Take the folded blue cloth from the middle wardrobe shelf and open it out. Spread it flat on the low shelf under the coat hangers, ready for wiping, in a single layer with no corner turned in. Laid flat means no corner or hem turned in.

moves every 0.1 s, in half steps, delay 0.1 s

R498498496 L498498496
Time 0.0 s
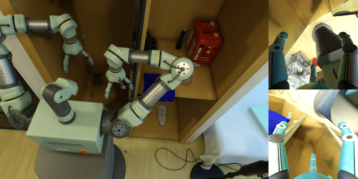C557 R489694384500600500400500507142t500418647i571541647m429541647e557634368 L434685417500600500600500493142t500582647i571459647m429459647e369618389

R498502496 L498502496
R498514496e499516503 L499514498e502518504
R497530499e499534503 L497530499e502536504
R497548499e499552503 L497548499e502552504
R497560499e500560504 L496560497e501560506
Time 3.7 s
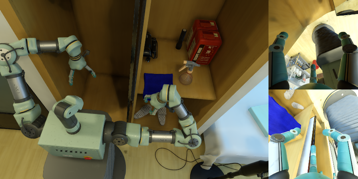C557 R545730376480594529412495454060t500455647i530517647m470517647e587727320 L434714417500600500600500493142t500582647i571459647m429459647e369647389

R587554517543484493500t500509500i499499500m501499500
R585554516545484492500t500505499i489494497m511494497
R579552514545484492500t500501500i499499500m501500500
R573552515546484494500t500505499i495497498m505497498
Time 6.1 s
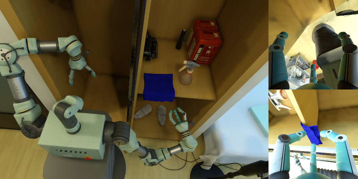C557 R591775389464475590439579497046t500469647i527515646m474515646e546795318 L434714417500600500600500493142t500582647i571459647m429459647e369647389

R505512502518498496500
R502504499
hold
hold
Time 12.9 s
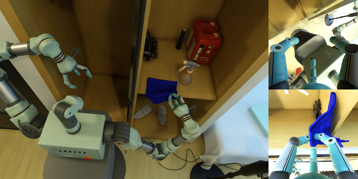C557 R576731395465509593454585475003t500491647i509506648m493506648e563780321 L440689390548587491588452502088t500557647i543475647m457475647e342652378

R467400480457496502500 L445488462483496468500t500492500i490506500m510506500
R465396481461486507500 L438496467481494469500t500492500i489506500m511506500
R461394483463476511500 L431502470479494470500t500489500i490506500m510506500
R457390484467470513500i462477464 L421508473479494470500t500488500i495503500m505503500
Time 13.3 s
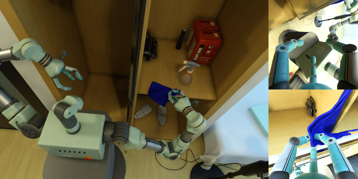C557 R571714392461531587454575453003t500491647i509506648m493506648e579757319 L431687383565575486576436510063t500546647i531482647m469482647e325664375

R454388486467468513500 L412514477479496470500t500488500i496503500m504503500e404606459
R448384487467468515500 L404520479480496472500t500493500i496502499m504502499
R446382488467468515500 L399526481478496473500t500491497i485509494m515509494
R444388489469468514500 L401532482478496473500t500497500i499500500m501500500
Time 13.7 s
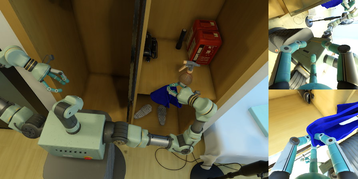C557 R563696389443543570460560431003t500492646i510506648m493506648e587731323 L417690379577560480563425520044t500533647i525486646m475486646e309684366

R444398489469470514500 L405536485480494472500t500495499i496503499m504503499
R447414490469470514500 L414542487480494472500t500499501i507496502m493496502
R449430491467470515500 L422546490480494472500
R455450492467468515500 L435550493480496472500t500501501
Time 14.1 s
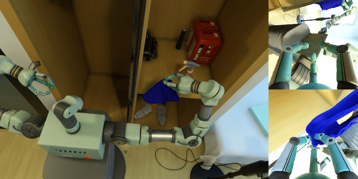C557 R553680387429550549470542414003t500492646i510506648m494506648e587709325 L401696377587543477548418532037t500529646i522487646m478487646e299707353

R460468494470470516500 L446550494481496474500i502499501m498499501
R473484495479478512500t500528480 L467536495486496480500
L483518497
hold
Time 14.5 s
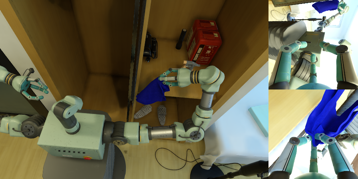C557 R546674386419550529482525405003t500492646i510506648m494506648e586701328 L393703376593526476535416541043t500529647i525485647m475485647e297719343

R501498497
L501498497
hold
hold
